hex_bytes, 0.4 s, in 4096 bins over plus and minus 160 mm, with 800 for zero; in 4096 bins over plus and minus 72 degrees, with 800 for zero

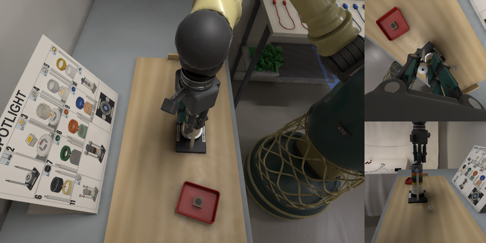R 42 444 273, -1 100 -1, -48 0 88, 24. Camera 655, 4 85 52, 100 -5 0

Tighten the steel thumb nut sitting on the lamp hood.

7C27567FE8067FB36DA76
